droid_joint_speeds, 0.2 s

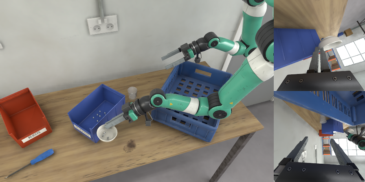R joints -23 -26 140 0 -51 9, 317 -64 198, 83 35 -44, -33 94 13, 80. L joints 5 9 91 -24 -46 8, 509 316 119, 78 36 -51, -24 93 29, 5. Torso joints 328. Base. Camera 279 761 825, 16 -68 -72, -98 -22 0

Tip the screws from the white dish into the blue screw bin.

[0.00, 0.00, 0.00, 0.00, 0.00, 0.00, 0.00, -0.01, 0.01, 0.18, 0.04, -0.16, -0.05, 1.00, 0.000, 0.000, 0.000, 0.00]
